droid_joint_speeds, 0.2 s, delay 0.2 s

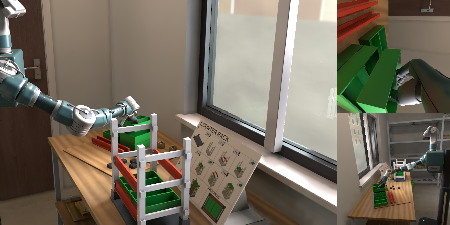R joints 57 5 -67 61 93 -41 -112, 631 218 140, 63 44 -64, -56 83 1, 0, tips 15 40 125, 24 54 126, 7 55 125, -10 40 64, -21 39 58. Torso joints 730. Base. Camera 394 -1628 776, 21 93 -30, 98 -21 2

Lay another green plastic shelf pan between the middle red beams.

[0.00, 0.00, 0.00, 0.00, 0.00, 0.00, 0.00, 1.00, 0.000, 0.000, 0.000, 0.000, 0.000, 0.000, 0.000, 0.000, 0.000, 0.000, 0.000, -0.007, 0.001, 0.005, -0.002, 0.000, 0.000, 0.000, 0.00]
